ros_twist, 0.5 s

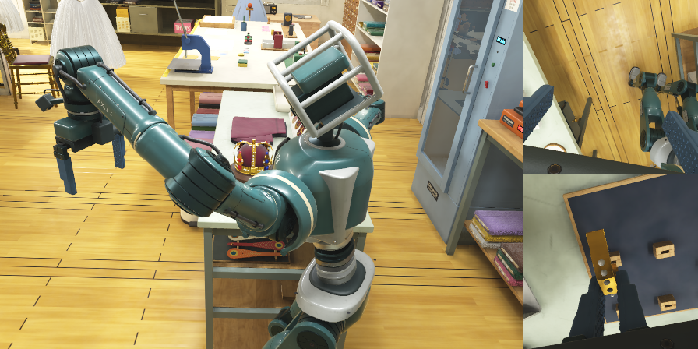R 286 -734 111, 7 4 -100, -51 86 -1, 13. L 328 433 458, 0 0 -100, 0 -100 0, 110. Base. Camera -283 924 870, 40 -78 -48, -87 -48 5

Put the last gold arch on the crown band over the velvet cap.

right_twist: {linear: {x: 0.052, y: 0.055, z: 0.078}, angular: {x: -0.02, y: 0.02, z: 1.12}}
right_gripper: {position: 0.000}
left_twist: {linear: {x: 0.000, y: 0.000, z: 0.000}, angular: {x: 0.00, y: 0.00, z: 0.00}}
left_gripper: {position: 0.110}
cmd_vel: {linear: {x: 0.000, y: 0.000}, angular: {z: 0.000}}
